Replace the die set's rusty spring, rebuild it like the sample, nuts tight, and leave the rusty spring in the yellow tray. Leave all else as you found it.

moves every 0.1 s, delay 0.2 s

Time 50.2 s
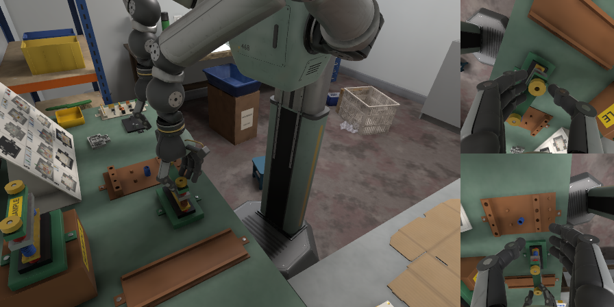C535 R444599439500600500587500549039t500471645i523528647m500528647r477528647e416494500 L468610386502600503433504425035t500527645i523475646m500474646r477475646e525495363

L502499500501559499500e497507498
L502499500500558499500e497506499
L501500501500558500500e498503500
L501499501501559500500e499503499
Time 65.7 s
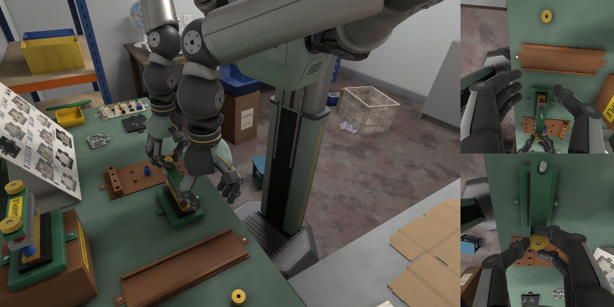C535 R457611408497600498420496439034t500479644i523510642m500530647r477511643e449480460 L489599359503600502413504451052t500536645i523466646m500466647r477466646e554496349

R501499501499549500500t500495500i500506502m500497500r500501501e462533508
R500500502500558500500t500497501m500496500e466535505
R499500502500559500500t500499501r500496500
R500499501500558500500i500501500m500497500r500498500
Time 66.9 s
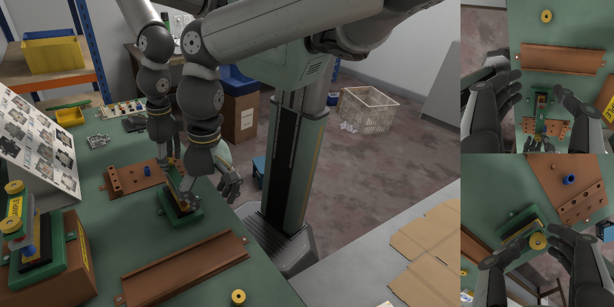C535 R456610408501600504512496599035t500473645i523525647m500526647r477525647e428504465 L489600359503600502413504450052t500536645i523466646m500466647r477466646e554496349

R500499502499558500500
R500499502500560500500e491515506
R500500501500559500500
R500500501500558501500e494512504
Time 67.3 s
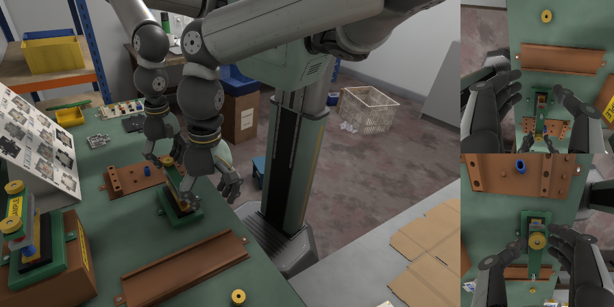C535 R457610408504600502585496553035t500473645i523525647m500526647r477525647e424509468 L489599359503600502413504451052t500536645i523466646m500466647r477466646e554496349

R501500502500559500500e497502504
R501499502499559500500
R501499502499559500500e496507504
R500499502500558500500e499501501
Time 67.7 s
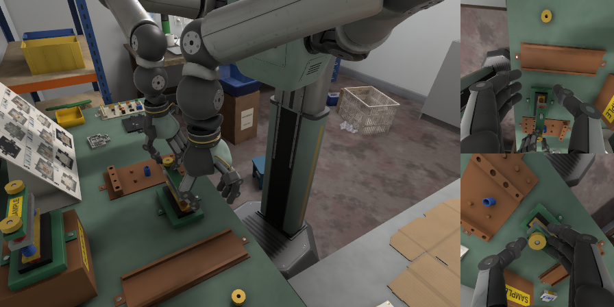C535 R456611408504600499595496468035t500473645i523525647m500526647r477525647e422513470 L489600359503600502413504450052t500536645i523466646m500466647r477466646e554496349

R500499501500557500500e501498499 L500499501
R501499501500557500500e501501498
R501499501500557500500e501503497
R501499501499556500500e504495496
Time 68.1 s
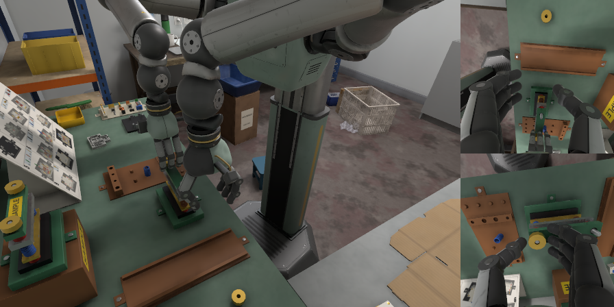C535 R456610408502600496536496407035t500473645i523525647m500526647r477525647e421514471 L489600359503600502413504450052t500536645i523466646m500466647r477466646e554496349

R501500501499556501500i500499500
R501499501500544500500t500504500i500496500m500496500r500496500e502503496
R500499501500526500500t500505500i500495500m500495500r500495500e502498497
R499499502500511500500t500505500i500495500m500495500r500495500
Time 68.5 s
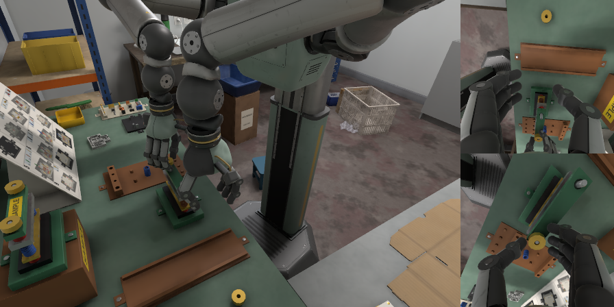C535 R457611408498600496456496410035t500473645i523525647m500526647r477525647e422513469 L489600359503600502413504451052t500536645i523466646m500466647r477466646e554496349

Rt500505500i500495500m500495500r500495500
Rt500499500i500496500m500495500r500495500
Rt500510496i500495498m500494498r500496498
Rt500525489i500489496m500487495r500489496
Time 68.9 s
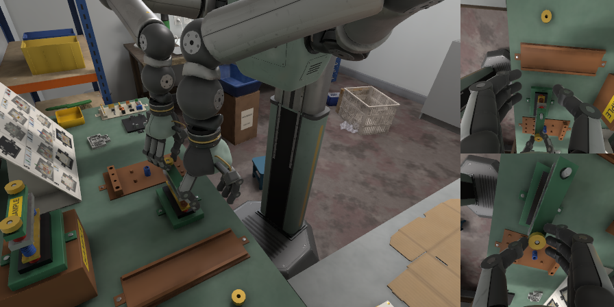C535 R457610408498600497443496418027t500477645i523519647m500521647r477519647e422513469 L489600359503600502413504450052t500536645i523466646m500466647r477466646e554496349

R501500501500497500500t500536480i500483493m500481492r500484493
R500499500499491500500t500533482i500487494m500480492
R499498499499474500500t500530484i500491497m500476492r500491497e501492502
R498498498500455500500t500525488i500498500r500498500
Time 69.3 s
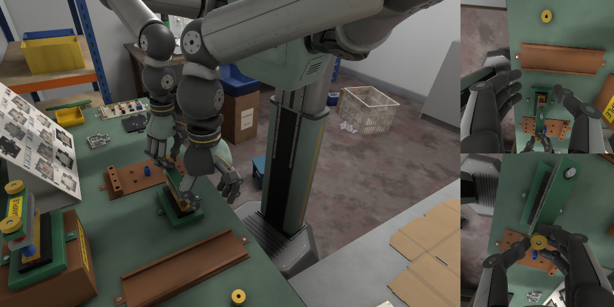C535 R457611409498600497446497416022t500483643i523506642m500523647r477507642e422513469 L489599359503600502413504451052t500536645i523466646m500466647r477466646e554496349

R498498497500443500500t500521490i500501502m500476492r500502502
R499498496500440500500t500517492i500504502m500480494r500504502e504489499
R500498497500441500500t500514494i500505502m500483495r500505502e506486498
R501499497500441499500t500512496i500506502m500484496r500505502
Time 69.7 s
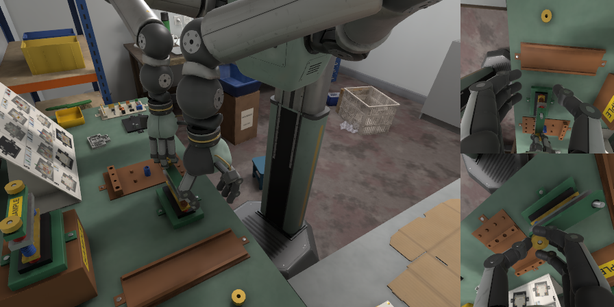C535 R456611409500600496511496401022t500484643i523502641m500524647r477503641e422510470 L489599359503600502413504451052t500536645i523466646m500466647r477466646e554496349

R502499497500439499500t500509497i500505502m500483495r500505502e508487495
R503499498500440500500i500504502r500504502
R503499499500439500500i500503501m500485495r500503501
R503499499500439500500t500510497m500486496e513486491
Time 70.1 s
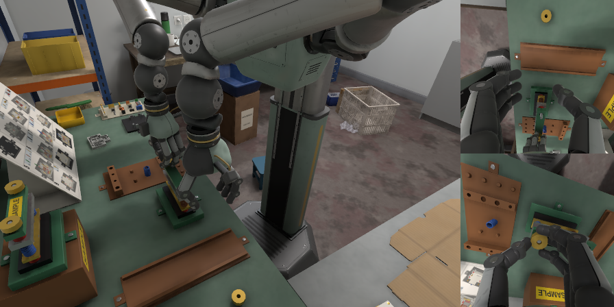C535 R456610408504600498584496445023t500482644i523508643m500523647r477509643e425504470 L488599359503600502413504451052t500536645i523466646m500466647r477466646e554496349

R503499500500439500500
R503499501500440500500e516485490
R502499501501440500500
R502499501501440500500
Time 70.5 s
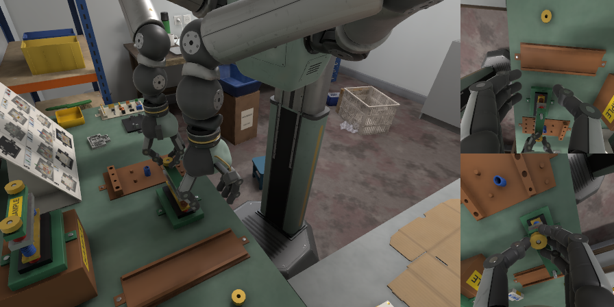C535 R456610408504600501595496531023t500481645i523510644m500522647r477511644e429497467 L489600359503600502413504450052t500536645i523466646m500466647r477466646e554496349

R502499502500440500500e519485490
R501499502500440500500t500509497m500487496r500501501
R501499502501440500500i500501501e513492493
R500499503501440500500e504500496
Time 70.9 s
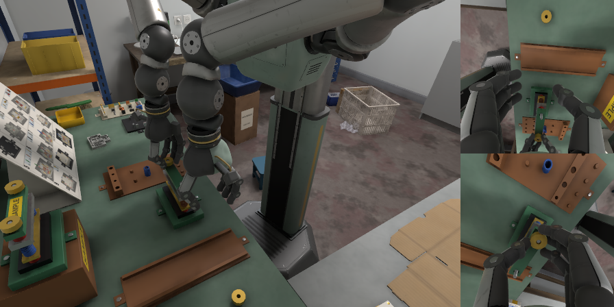C535 R456610407501600504535496594023t500481645i523511644m500522647r477511644e437490463 L489600359503600502413504450052t500536645i523466646m500466647r477466646e554496349

R500500503500441500500t500508497r500501500e501501498
R500500503500442500500i500501500m500488496e500501499
R499499502501441500500t500507498
R499499502501441500500
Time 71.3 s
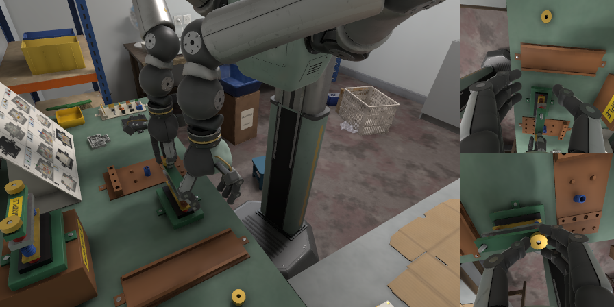C535 R457610408498600503448496585023t500481645i523512645m500522647r477512645e440488461 L489600359503600502413504450052t500536645i523466646m500466647r477466646e554496349

R499499502500440500500t500509497
R499500502500441500500t500510496i500499500m500488496
R499499502500441500500t500511496i500498500m500487496r500498500
R498499501500442500500t500510497m500488497
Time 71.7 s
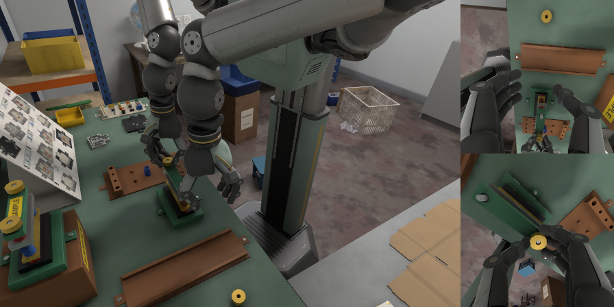C535 R457610408496600501401496513023t500481645i523512645m500521647r477513645e444484460 L489600359503600502413504451052t500536645i523466646m500466647r477466646e554496349

R498499501499455500500t500504499i500499500m500495499r500499500
R498499500499474501500t500499500i500501500m500501500r500501500e498501502
R498500500499492501500i500502500r500502500
R498500500500506500500i500503500m500501500r500503500
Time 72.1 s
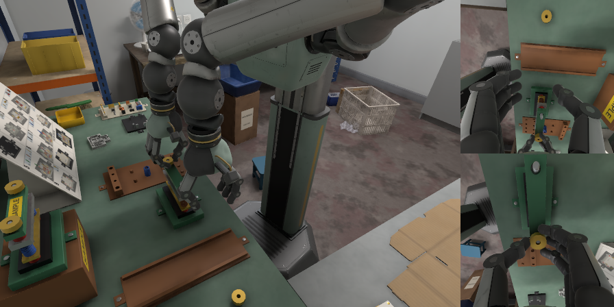C535 R457610408497600498418496443024t500480645i523511645m500521647r477511645e449480460 L489599359503600502413504451052t500536645i523466646m500466647r477466646e554496349

R499500501500526500500t500500499i500503500m500502500r500503500e484513501
R500500501499546500500t500499500i500504500m500503500r500503500e469527505
R499500500499557500500t500495500i500508501m500506500r500508501
R499499501500560500500t500494500i500510501r500509501
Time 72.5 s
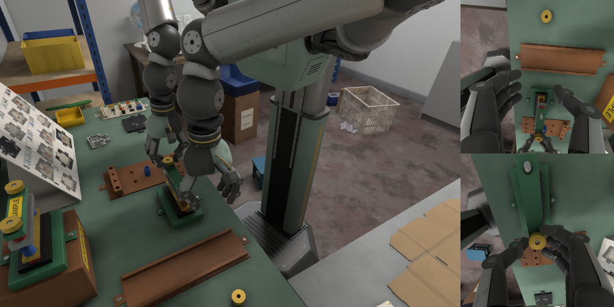C535 R457610408496600499408496462028t500477645i523513645m500523647r477514645e445483461 L489599359503600502413504451052t500536645i523466646m500466647r477466646e554496349

R501499501500559500500i500509501m500503499r500509501
R501499501500558500500t500498500i500506501m500500499
R500499502500559500500m500498500r500503501
R500500502500559501500t500501500
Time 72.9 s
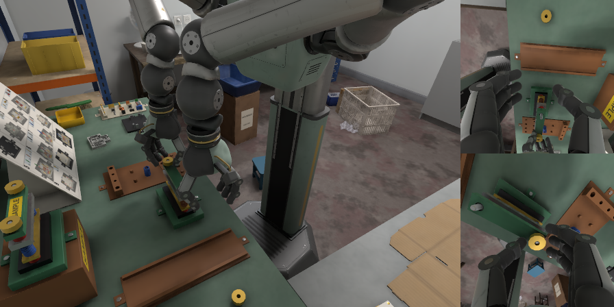C535 R456610408497600502412496548038t500472645i523523646m500527647r477523646e436492462 L489600359503600502413504451052t500536645i523466646m500466647r477466646e554496349

R500500501499559501500
R500500501499559500500
R500499502500559500500
R500499502500559500500e491515503
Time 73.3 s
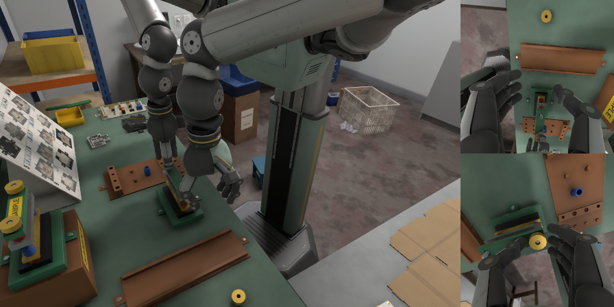C535 R456610408499600504483496598036t500472645i523525646m500526647r477525647e431500464 L489600359503600502413504451052t500536645i523466646m500466647r477466646e554496349

R500500501500559500500e493509504
R500500502500559500500
R500499502500559501500
R500499502499559500500e492514506
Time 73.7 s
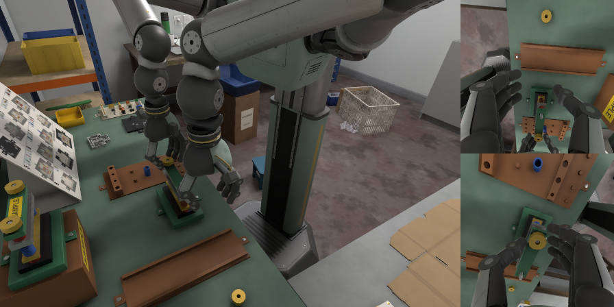C535 R456610408503600503566495575035t500473645i523525646m500525647r477525647e426506466 L489600359503600502413504451052t500536645i523466646m500466647r477466646e554496349

R501500502499559500500
R501500501500559500500
R500499501500559500500e495512503
R500499501500557500500e498499503
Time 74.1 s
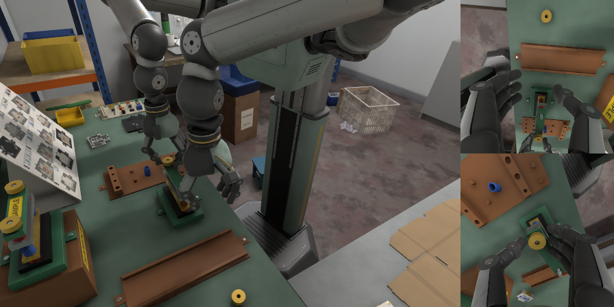C535 R457610408504600500600496496035t500473645i523525646m500525647r477525647e422511469 L489600359503600502413504451052t500536645i523466646m500466647r477466646e554496349

R501499502499556500500
R501499502500556500500e498506501
R501500502500557500500e502497498
R500499501500557501500
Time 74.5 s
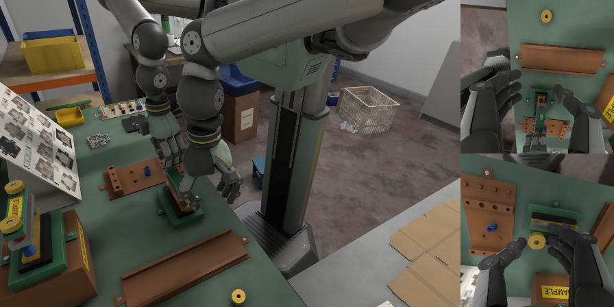C535 R457610408503600497562496422035t500473645i523525646m500525647r477525647e421514471 L489600359503600502413504450052t500536645i523466646m500466647r477466646e554496349

R501499501499556501500e502502496
R501500501499558500500e502499497
R500499501499550500500t500504500i500497500m500496500r500497500e504494496
R501499501500532500500t500505500i500496500m500494500r500495500
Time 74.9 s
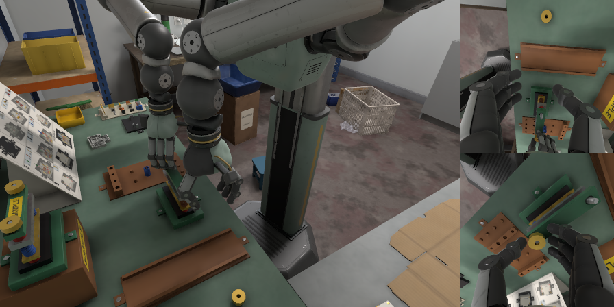C535 R457610408499600496481496402035t500473645i523525646m500525647r477525647e421514470 L489599359503600502413504451052t500536645i523466646m500466647r477466646e554496349

R501499501500515500500t500505500i500496500r500495500
R500500502500506500500t500505500i500496500m500494500r500495500
Rt500501500i500496500m500499500r500495500e501499499
R500499501t500506498i500498499m500496498r500498499
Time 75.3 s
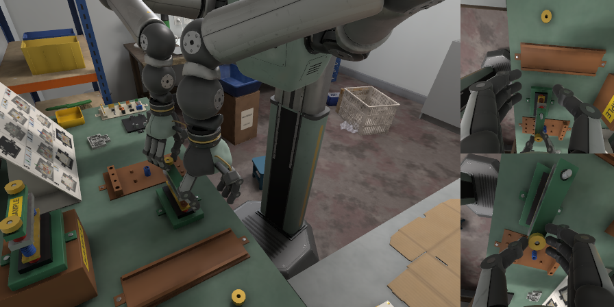C535 R457610408497600497443496418027t500476645i523521646m500521647r477521647e422513469 L489599359503600502413504451052t500536645i523466646m500466647r477466646e554496349

R500499501t500520492i500491497m500488496r500491497
R500499501499497500500t500532484i500485495m500481493r500485494
R500499501499492500500t500533482i500486494m500479492r500485494
R499498500500480500500t500530484i500490496m500477492
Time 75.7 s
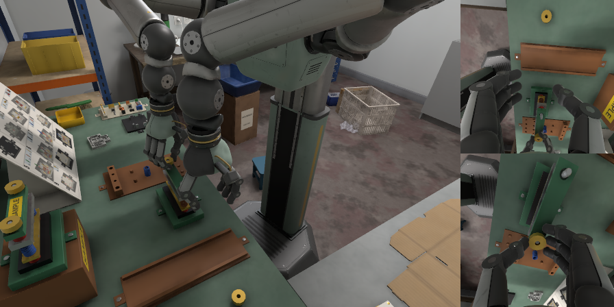C535 R457610408497600497443496418024t500480644i523515645m500521647r477514645e422513468 L489600359503600502413504451052t500536645i523466646m500466647r477466646e554496349

R498498499500461500500t500525488i500497499m500476492r500497499e502491501
R498498498500446500500t500519492i500502502m500480494r500502502
R498498497500441500500t500516494i500505503m500482495r500504503
R499498497500440499500t500514495i500505503m500483496r500505503e504487500
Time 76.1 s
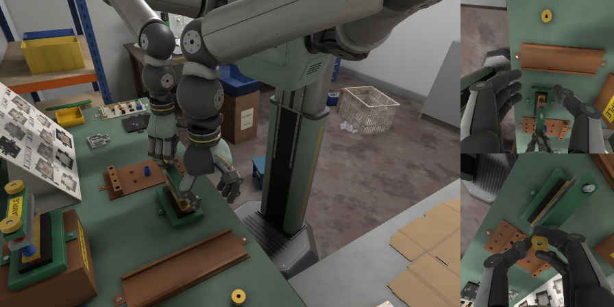C535 R457610409499600496481496402022t500483643i523504641m500523647r477503640e422511469 L489599359503600502413504451052t500536645i523466646m500466647r477466646e554496349

R500498498500440499500t500512495i500505502m500485496r500505502
R501498498500440500500t500510496i500505501m500487496r500505501
R501499498500440500500t500508497i500505501m500488496r500505501e510486494
R502499498500440500500t500507497i500504501m500487496r500504501
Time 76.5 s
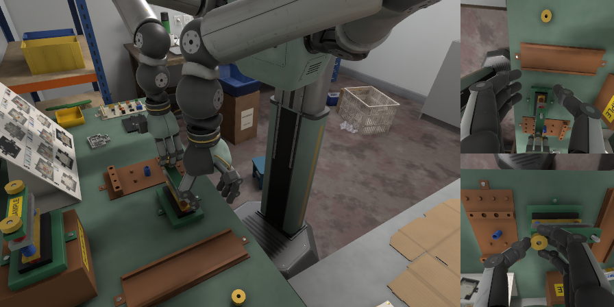C535 R456610409503600497565496424023t500482644i523509644m500523648r477508644e423506470 L489599359503600502413504451052t500536645i523466646m500466647r477466646e554496349

R502498499500439500500t500510497i500501501m500486496r500502501
R502499499500440500500t500515494i500498499m500485495r500498499e513485491
R501499500500441500500t500518493i500496499m500484495r500496499
R502498500500440500500
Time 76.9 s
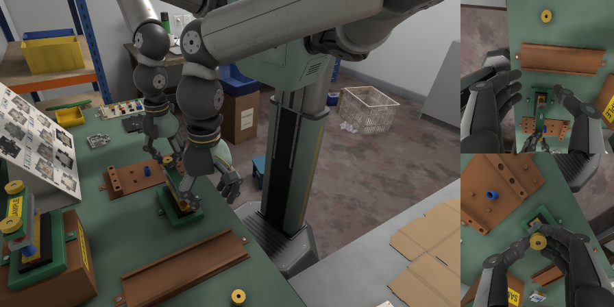C535 R456610408504600500600496503024t500480645i523513645m500521647r477512645e428500468 L489599359503600502413504450052t500536645i523466646m500466647r477466646e554496349

R502499500500440500500t500516494e518485490
R503499501500440500500t500514495i500500501m500484495r500501500
R503498502501441500500t500511496i500502501m500486496r500502501
R502498502501440500500t500510497m500487496r500503501
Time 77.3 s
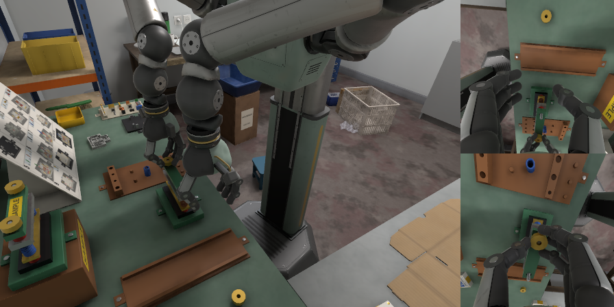C535 R456610407502600503560496580023t500482644i523510644m500522647r477508644e434493464 L489600359503600502413504451052t500536645i523466646m500466647r477466646e554496349

R501499502500441500500t500508497i500503500m500488496r500503501e510493495
R501499503500440500500t500507498i500503501m500489497r500503501e502500498
R500499503500440500500t500506498e499502499
R500499503501441500500t500508497m500487496e501499499
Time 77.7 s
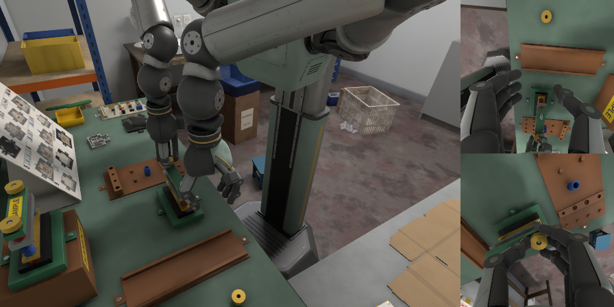C535 R457610407499600504475496597024t500481645i523512645m500522648r477511644e441488461 L489599359503600502413504450052t500536645i523466646m500466647r477466646e554496349

R500499502500441500500
R500499502500441500500
R499498502500441500500
R499498501500441500500t500509497
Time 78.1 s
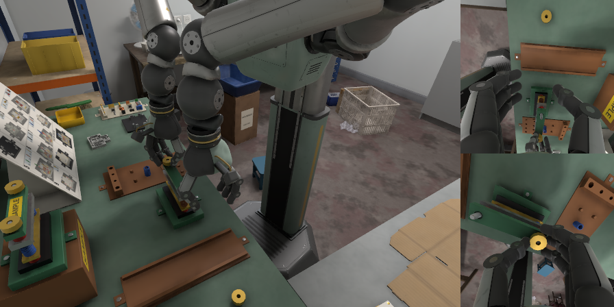C535 R457610408497600502409496541024t500480645i523514645m500522647r477512645e442486461 L489600359503600502413504451052t500536645i523466646m500466647r477466646e554496349

R499499501500441501500t500510497i500499500r500499500e517488497
R498499501500449501500t500506498m500493498
R498498501500468500500t500501500i500500499m500499500r500500499e500499501
Rt500499500i500501500m500501500r500501500e490505503
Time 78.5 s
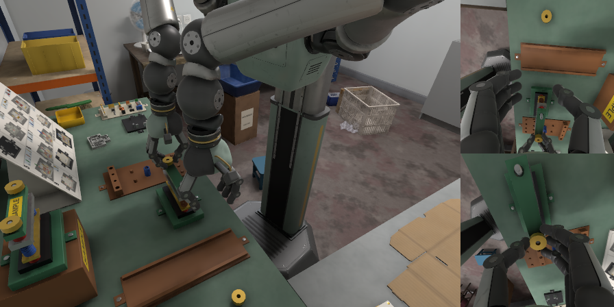C535 R457610408496600499410496456024t500480645i523513645m500521647r477512645e448481460 L489600359503600502413504451052t500536645i523466646m500466647r477466646e554496349

R498499500499502500500i500502500m500501500r500502500
R499500500499519500500t500500499i500502501m500502500r500502501
R501500501500540500500t500500499i500503500r500503500e475523504
R501500501500554500500t500497499i500505500m500505499r500505500e467531505
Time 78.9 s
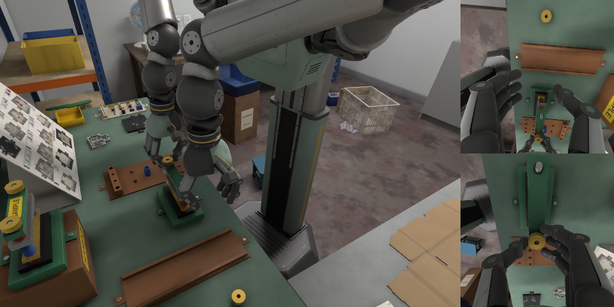C535 R457610408496600498417496444028t500477646i523514645m500522648r477513645e447481461 L489600359503600502413504451052t500536645i523466646m500466647r477466646e554496349

R499500501500559500500t500495500i500509501r500510501
R499499501500560500500i500508501m500502499r500510501
R501499502500559500500i500506501
R501499502500559501500t500499500i500504501r500504501
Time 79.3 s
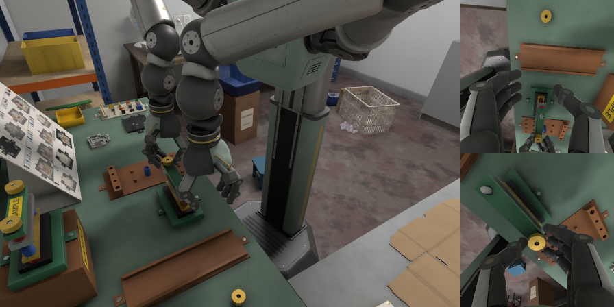C535 R456610408496600501402496521035t500474645i523520646m500526647r477519645e437490462 L489600359503600502413504451052t500536645i523466646m500466647r477466646e554496349

R500499501499558501500
R500500501499558500500m500499500
R500500502500559500500e491516502
R500500502500560500500
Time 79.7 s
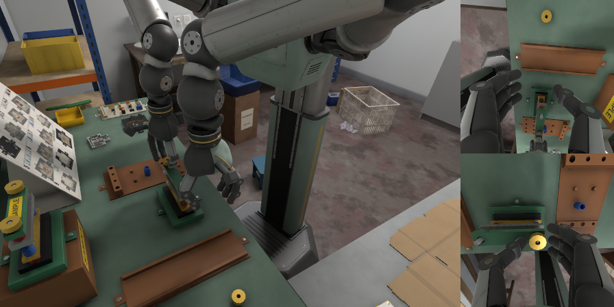C535 R456610408498600504455496589036t500473645i523525647m500526647r477525646e432497463 L489599359503600502413504451052t500536645i523466646m500466647r477466646e554496349

R501499501500560500500
R500499501500559500500e492511504
R500500502500559500500
R500499502499558501500e492511506
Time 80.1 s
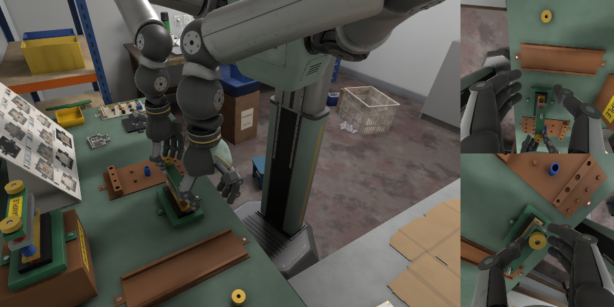C535 R457610408502600504542495591035t500473645i523525647m500525647r477525647e427505465 L489599359503600502413504451052t500536645i523466646m500466647r477466646e554496349

R500500502499558501500
R500499502500559500500
R501500502500559499500
R501499501500559500500e494512504
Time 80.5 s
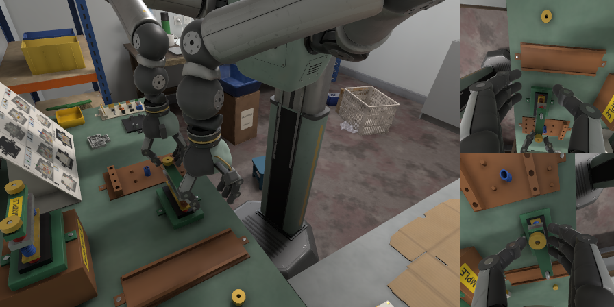C535 R456610408504600501597496525035t500473645i523525647m500525647r477525647e424509468 L489600359503600502413504451052t500536645i523466646m500466647r477466646e554496349

R500499501500558501500e499500501
R501499501499556501500e500498501
R501500502499555500500
R501500502499556499500e500501500
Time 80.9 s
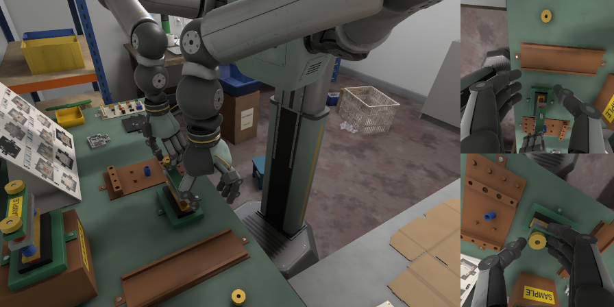C535 R456610408503600498581496441035t500473645i523525647m500525647r477525647e421513470 L489599359503600502413504451052t500536645i523466646m500466647r477466646e554496349

R500499501500556500500e502498497
R500498501500557500500e503498496
R501500501499558500500e503500496
R501499501499554500500t500502500i500497500m500498500r500498500e505494495
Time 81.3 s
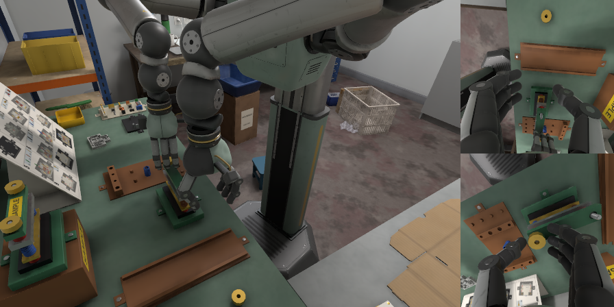C535 R456610408500600496509496400035t500473645i523525647m500525647r477525647e421514470 L489599359503600502413504451052t500536645i523466646m500466647r477466646e554496349

R501499502500537500500t500505500i500494500m500495500r500495500
R500499501500520500500
R500500501500508500500t500505500i500494500m500495500r500495500
Rt500505500i500496500m500495500r500495500
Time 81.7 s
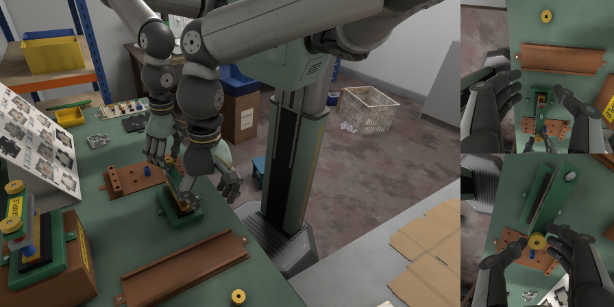C535 R457610408498600497446496416030t500475645i523522647m500523647r477523647e422512469 L489599359503600502413504451052t500536645i523466646m500466647r477466646e554496349

Rt500509497i500495498m500496499r500496499
Rt500523490i500489495m500488496r500490496
R500499501500499500500t500534481i500483492m500481492r500484493
R500499501499495500500t500530484i500488495m500482493r500488495
